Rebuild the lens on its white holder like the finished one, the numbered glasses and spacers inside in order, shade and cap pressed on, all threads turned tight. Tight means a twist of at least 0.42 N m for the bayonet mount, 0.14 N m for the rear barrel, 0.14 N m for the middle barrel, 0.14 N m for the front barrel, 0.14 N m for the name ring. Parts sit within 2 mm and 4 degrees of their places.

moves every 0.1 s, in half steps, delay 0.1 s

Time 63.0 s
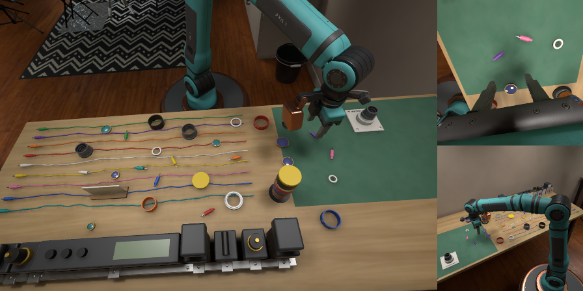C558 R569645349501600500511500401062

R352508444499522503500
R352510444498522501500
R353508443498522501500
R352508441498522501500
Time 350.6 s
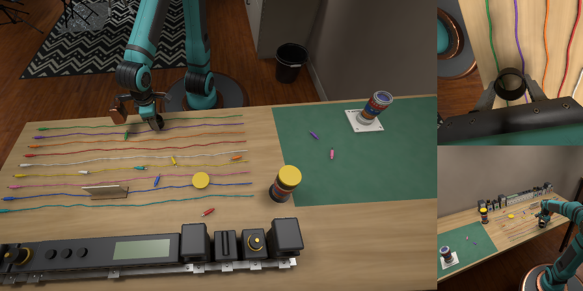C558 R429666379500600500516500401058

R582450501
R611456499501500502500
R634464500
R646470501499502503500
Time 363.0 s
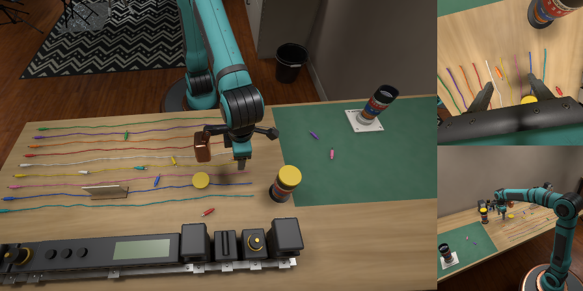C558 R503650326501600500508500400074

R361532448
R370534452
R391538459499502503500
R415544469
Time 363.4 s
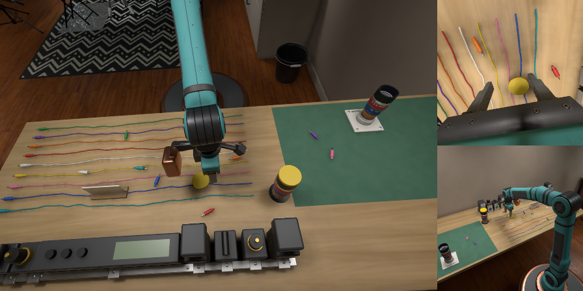C558 R483656319501600500507500400074

R446540479
R469534489
R486522494
hold
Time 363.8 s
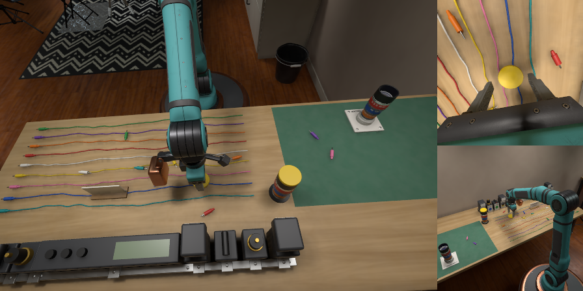C558 R476661316500600500507500400074

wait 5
R501498502
hold
hold
R501504502
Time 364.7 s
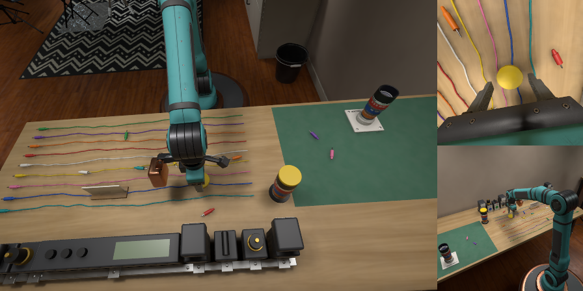C558 R476662316500600500507500400074

R501512502
R501520502
R501524502
R501522502
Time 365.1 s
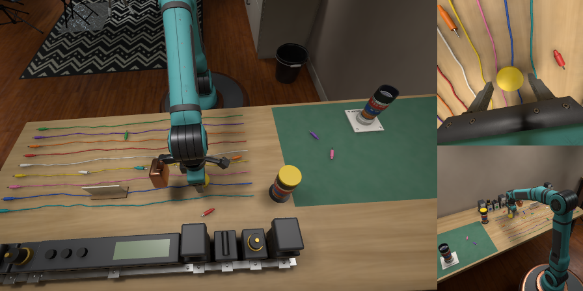C558 R476664316500600500507500400074

R499518503
hold
hold
hold
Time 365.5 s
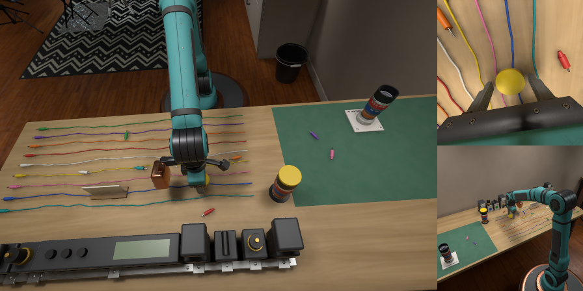C558 R476667316500600500507500400074

hold
R500498500499500498477
hold
hold
R501498502500500500500
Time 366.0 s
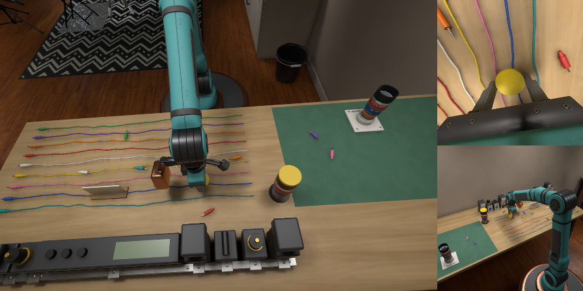C558 R476668316500600500507500400058

hold
R499498503500500500492
hold
hold
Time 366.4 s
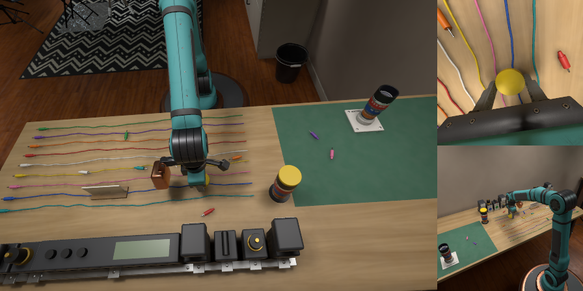C558 R476668316500600500507500400058

hold
R504484503
R507468505
R524452510
R544442519
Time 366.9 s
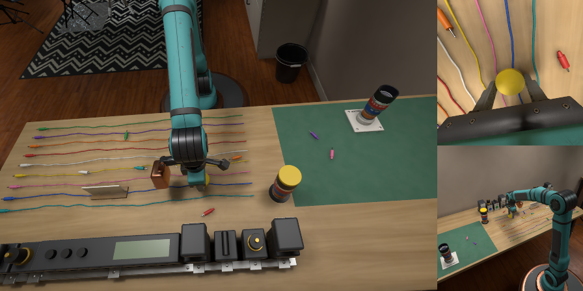C558 R476666316500600500507500400058

R575442530501500502500
R603446540
R624454549499498503500
R633458553499498503500
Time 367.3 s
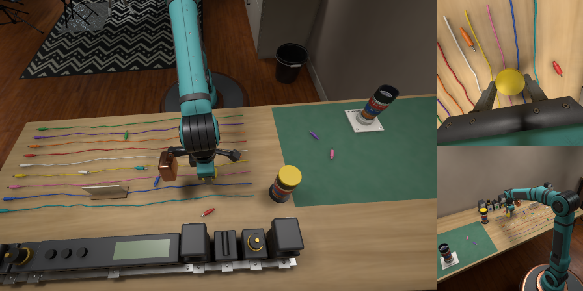C558 R485658320499600500506500400058

R638460558
R638460558501500502500
R640462557501500502500
R640462557
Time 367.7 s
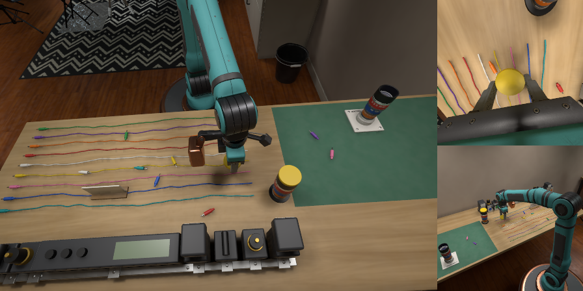C558 R506652327498600499507500400058

R640462557
R640460557500498500500
R640460557
R640460557501498502500
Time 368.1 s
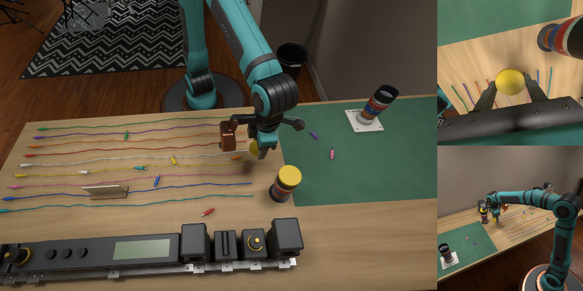C558 R527647335496600500507500400058

R640460557501500502500
R640462557501500502500
R639462555
R639462555501500502500
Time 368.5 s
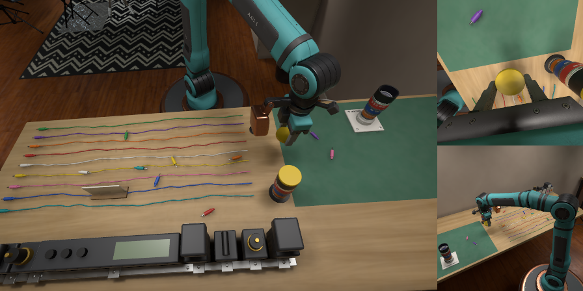C558 R549641343495600500508500400058

R639460555
R640460557499498503500
R640462557
R640462557
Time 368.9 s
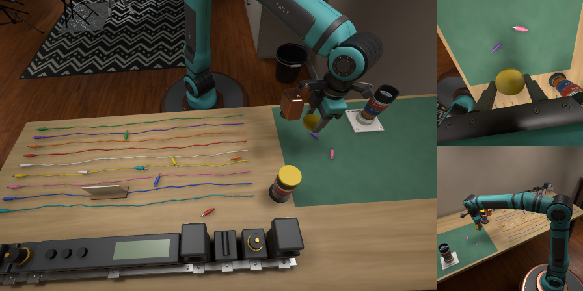C558 R570636351493600500508500400058

R640460557500500500500
R640460557501500502500
R640460557
R640462557
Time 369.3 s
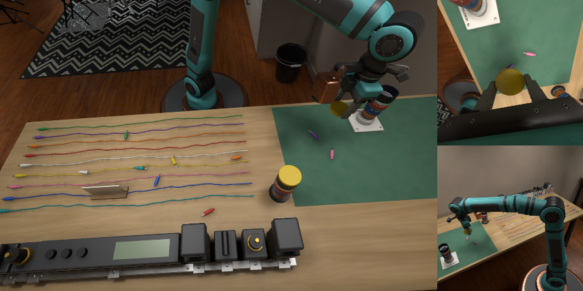C558 R591630359492600499508500400058

R639462555501500502500
R637464556
R629468553
R618476550500498500500
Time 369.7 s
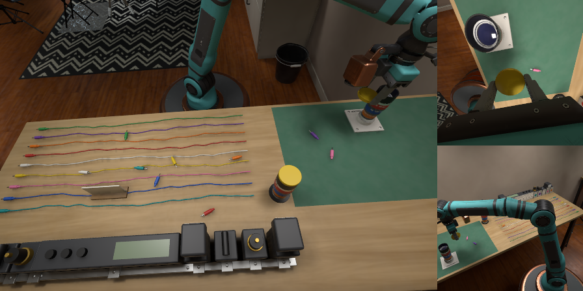C558 R613625366490600499508500400058

R597490541500498500500
R576506532
R548516522500500500500
R527520513
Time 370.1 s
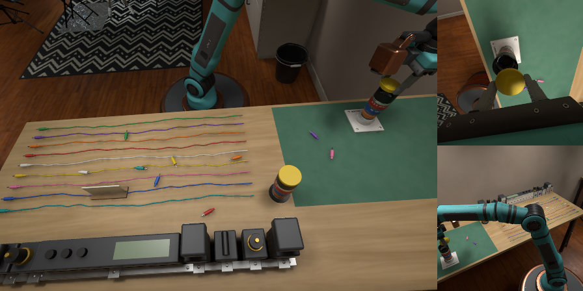C558 R629622373490599499509500400058

R511514508
hold
hold
hold
